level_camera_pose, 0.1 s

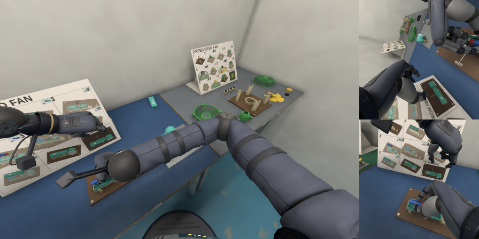R -278 439 146, -42 86 -28, -56 0 83, 1, tips 16 35 125, 16 59 126, 7 43 68, -10 42 60, -21 41 55. L -334 380 295, -17 89 42, -92 0 -39, 29, tips 15 -16 124, 15 -77 125, 6 -44 74, -10 -40 66, -22 -39 59. Base. Camera 504, 0 72 70, 100 0 0
R431610286458586472444500583001t500500500i500500500m500500500r500500500l500500500 L416595324483589542408500461029t500500500i500500500m500500500r500500500l500500500 B500500500

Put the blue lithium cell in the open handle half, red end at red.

R431611286456586475446497584000t501505499i501495498 Li500501500
